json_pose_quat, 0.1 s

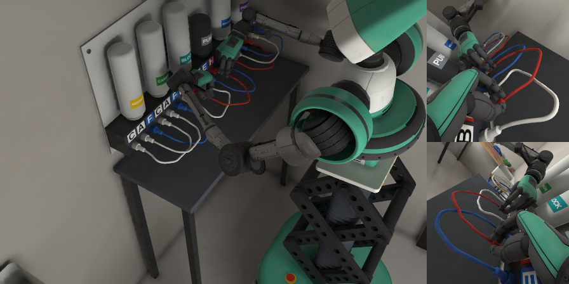R 555 -136 136, 13 21 -97, -4 98 21, 6, tips 15 34 125, 23 55 125, 7 56 126, -10 42 56, -22 42 51. L 554 5 135, 11 -21 -97, 2 98 -21, 6, tips 15 -35 124, 24 -56 126, 6 -57 126, -10 -43 56, -22 -42 51. Base. Camera -204 1028 1241, 40 -56 -73, -83 -55 -3
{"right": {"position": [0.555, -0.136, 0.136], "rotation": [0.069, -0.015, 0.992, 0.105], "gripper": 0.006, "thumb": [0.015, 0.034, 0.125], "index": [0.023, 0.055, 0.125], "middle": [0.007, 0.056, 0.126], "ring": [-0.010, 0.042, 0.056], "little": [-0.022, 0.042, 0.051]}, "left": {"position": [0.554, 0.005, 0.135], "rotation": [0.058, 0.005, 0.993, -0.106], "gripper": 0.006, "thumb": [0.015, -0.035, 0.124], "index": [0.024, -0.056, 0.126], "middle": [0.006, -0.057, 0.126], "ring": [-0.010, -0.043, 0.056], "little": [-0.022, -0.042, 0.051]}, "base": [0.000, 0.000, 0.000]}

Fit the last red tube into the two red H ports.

{"right": {"position": [0.554, -0.135, 0.135], "rotation": [0.070, -0.014, 0.992, 0.104], "gripper": 0.000, "thumb": [0.018, 0.058, 0.116], "index": [0.021, 0.044, 0.121], "middle": [0.006, 0.045, 0.120], "little": [-0.021, 0.042, 0.051]}, "left": {"position": [0.554, 0.005, 0.134], "rotation": [0.060, 0.007, 0.993, -0.106], "gripper": 0.000, "thumb": [0.017, -0.057, 0.115], "index": [0.021, -0.044, 0.121], "middle": [0.006, -0.046, 0.120], "ring": [-0.010, -0.044, 0.055], "little": [-0.021, -0.042, 0.051]}, "base": [0.000, 0.000, 0.001]}
